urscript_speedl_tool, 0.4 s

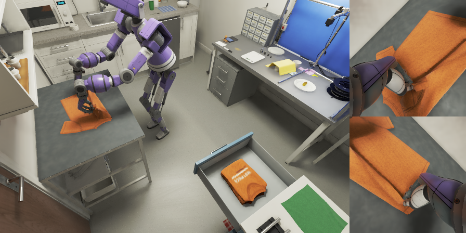R -721 930 1136, 35 90 27, -70 44 -56, 0, tips 14 40 125, 22 50 126, 3 50 125, -13 47 122. L -598 918 883, 41 89 16, 84 -45 32, 0, tips 16 -37 124, 21 -48 125, 4 -45 124, -12 -47 122. Base. Camera 973, 0 75 66, 100 0 0

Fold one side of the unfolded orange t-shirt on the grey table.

speedl(in_tool([0.000, 0.017, 0.016, 0.10, 0.00, 0.00]), a=5) # right
rq_move(255) # right
set_thumb([0.000, 0.000, 0.000]) # right
set_index([0.000, 0.000, 0.000]) # right
set_middle([0.000, 0.000, 0.000]) # right
set_ring([0.000, 0.000, 0.000]) # right
speedl(in_tool([-0.008, -0.041, 0.025, -0.08, -0.04, 0.07]), a=5) # left
rq_move(255) # left
set_thumb([0.000, 0.000, 0.000]) # left
set_index([0.000, 0.000, 0.000]) # left
set_middle([0.000, 0.000, 0.000]) # left
set_ring([0.000, 0.000, 0.000]) # left
set_base([0.000, 0.000, 0.000])
